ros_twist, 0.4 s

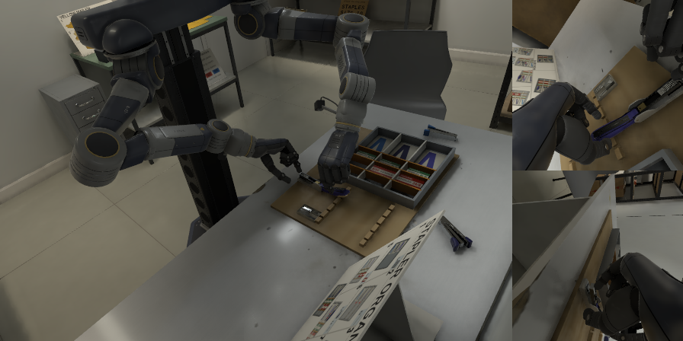R 401 -36 794, 71 5 -71, -1 100 5, 19, tips 15 23 124, 15 71 125, 6 43 74, -10 40 66, -21 39 59. L 532 -17 807, 17 -1 -98, 4 100 0, 19, tips 15 -23 124, 15 -70 126, 6 -43 74, -10 -40 66, -21 -39 60. Base. Camera 914 -574 1397, -62 50 -61, 71 69 -16

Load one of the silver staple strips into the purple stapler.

right_twist: {linear: {x: -0.015, y: 0.019, z: 0.009}, angular: {x: 0.00, y: 0.00, z: 0.00}}
right_gripper: {position: 0.020}
right_thumb: {thumb_x: 0.000, thumb_y: 0.000, thumb_z: 0.000}
right_index: {index_x: 0.000, index_y: 0.000, index_z: 0.000}
right_middle: {middle_x: 0.000, middle_y: 0.000, middle_z: 0.000}
right_ring: {ring_x: 0.000, ring_y: 0.000, ring_z: 0.000}
right_little: {little_x: 0.000, little_y: 0.000, little_z: 0.000}
left_twist: {linear: {x: 0.000, y: 0.000, z: 0.000}, angular: {x: 0.00, y: 0.00, z: 0.00}}
left_gripper: {position: 0.019}
left_thumb: {thumb_x: 0.000, thumb_y: 0.000, thumb_z: 0.000}
left_index: {index_x: 0.000, index_y: 0.000, index_z: 0.000}
left_middle: {middle_x: 0.000, middle_y: 0.000, middle_z: 0.000}
left_ring: {ring_x: 0.000, ring_y: 0.000, ring_z: 0.000}
left_little: {little_x: 0.000, little_y: 0.000, little_z: 0.000}
cmd_vel: {linear: {x: 0.000, y: 0.000}, angular: {z: 0.000}}
